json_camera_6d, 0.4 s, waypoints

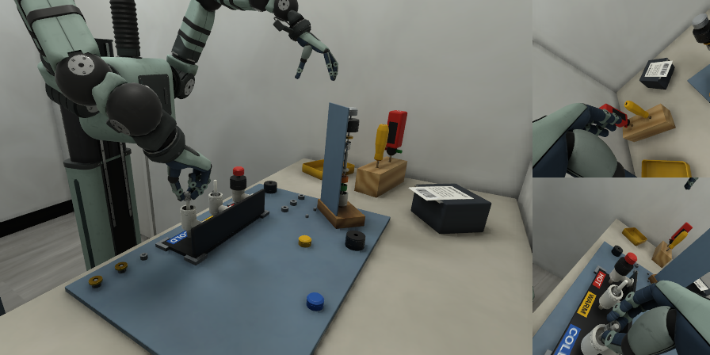R -148 30 585, -17 85 49, 72 -23 65, 9, tips 12 28 104, 20 49 105, 5 50 104, -8 36 49. L 138 -285 884, -3 94 34, -96 -12 25, 81, tips 13 10 103, 18 -89 104, 3 -89 105, -11 -90 102. Base. Camera 352, 2 -94 -34
{"right": {"position": [-0.148, 0.030, 0.585], "rotation": [-0.669, -0.469, 0.577, 0.723, -0.228, 0.653], "gripper": 0.009, "thumb": [0.012, 0.028, 0.104], "index": [0.020, 0.049, 0.105], "middle": [0.005, 0.050, 0.104], "ring": [-0.008, 0.036, 0.049]}, "left": {"position": [0.138, -0.285, 0.884], "rotation": [-0.273, 0.326, -0.905, -0.962, -0.117, 0.248], "gripper": 0.081, "thumb": [0.013, 0.010, 0.103], "index": [0.018, -0.089, 0.104], "middle": [0.003, -0.089, 0.105], "ring": [-0.011, -0.090, 0.102]}, "base": [0.000, 0.000, 0.000]}

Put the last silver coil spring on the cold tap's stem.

{"right": {"position": [-0.148, 0.041, 0.589], "rotation": [-0.669, -0.467, 0.578, 0.723, -0.228, 0.652], "gripper": 0.000, "thumb": [0.012, 0.032, 0.103], "index": [0.019, 0.047, 0.104], "middle": [0.005, 0.049, 0.104], "ring": [-0.008, 0.035, 0.049]}, "left": {"position": [0.138, -0.286, 0.885], "rotation": [-0.273, 0.327, -0.905, -0.962, -0.118, 0.247], "gripper": 0.081, "thumb": [0.013, 0.010, 0.103], "index": [0.018, -0.089, 0.104], "middle": [0.003, -0.089, 0.105], "ring": [-0.011, -0.090, 0.102]}, "base": [0.000, 0.000, 0.000]}
